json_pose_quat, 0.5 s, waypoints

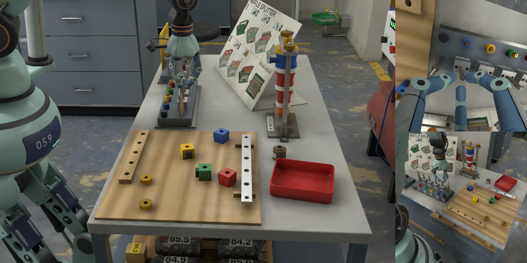R 351 290 122, -4 1 -100, -2 100 1, 18, tips 0 -17 146, 15 8 146, -15 8 146. Base. Camera 861 -841 634, -34 81 -48, 93 37 -3
{"arm": {"position": [0.351, 0.290, 0.122], "rotation": [0.018, 0.008, -1.000, -0.006], "gripper": 0.018, "thumb": [0.000, -0.017, 0.146], "index": [0.015, 0.008, 0.146], "middle": [-0.015, 0.008, 0.146]}, "base": [0.000, 0.000, 0.000]}

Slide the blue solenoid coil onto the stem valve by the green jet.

{"arm": {"position": [0.438, 0.231, 0.137], "rotation": [0.011, 0.084, -0.996, -0.001], "gripper": 0.048, "thumb": [0.000, -0.032, 0.147], "index": [0.028, 0.016, 0.146], "middle": [-0.028, 0.016, 0.146]}}
